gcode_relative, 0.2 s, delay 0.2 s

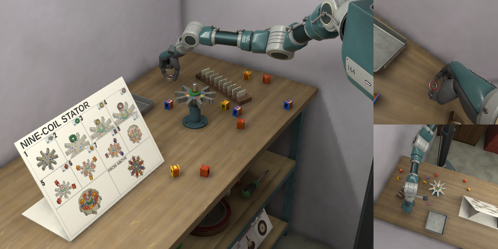R 410 -725 861, -1 0 -100, 57 -82 0, 17, tips 15 24 124, 15 68 125, 7 44 67, -10 40 59, -21 40 54. Base. Camera 895 1049 1858, -25 -80 -55, -95 30 -1

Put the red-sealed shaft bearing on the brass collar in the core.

G91 G1 X-2.6 Y39.6 Z23.0 A0.0 B0.0 C0.0 S2.3
